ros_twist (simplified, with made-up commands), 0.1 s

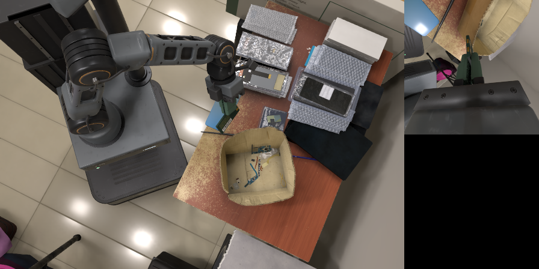R 183 387 201, 62 -2 -78, 68 50 53, 4. Camera 446 216 1296, -19 6 -98, 33 94 0

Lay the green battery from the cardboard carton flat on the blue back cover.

twist: {linear: {x: -0.126, y: -0.022, z: -0.174}, angular: {x: -0.01, y: 0.03, z: 0.62}}
gripper: {position: 0.000}
